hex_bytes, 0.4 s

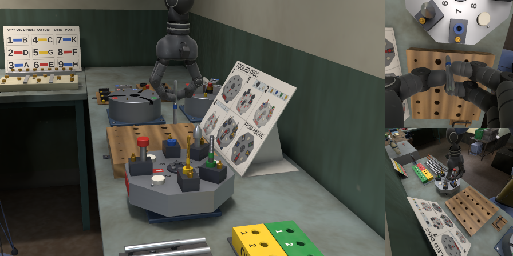R -39 321 1157, -3 100 0, -97 -3 -26, 0, tips 0 -13 159, 15 11 161, -15 5 157. Camera 1356, 1 33 94, 100 -3 0

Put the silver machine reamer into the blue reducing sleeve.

A848DE8C1800800800FFF800800800800800800800800800
